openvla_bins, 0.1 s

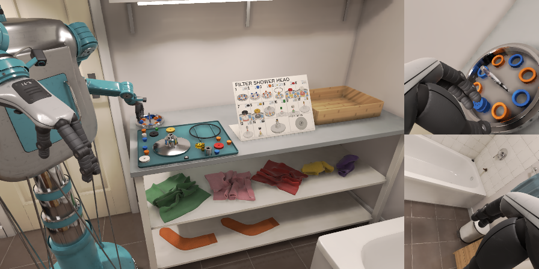R -222 43 435, 3 88 47, 88 20 -43, 96, tips 15 -12 123, 21 106 124, 4 106 125. L -351 -97 1497, 3 88 48, -1 48 -88, 28, tips 15 -26 124, 24 -69 125, 7 -69 126. Base. Camera 1465, -3 -88 -47

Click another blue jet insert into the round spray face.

128 128 128 128 128 128 255 128 128 128 128 128 128 128 128 128 134 136 110 128 122 125 76 128 128 128 128 128 128 128 128 128 128 128 128
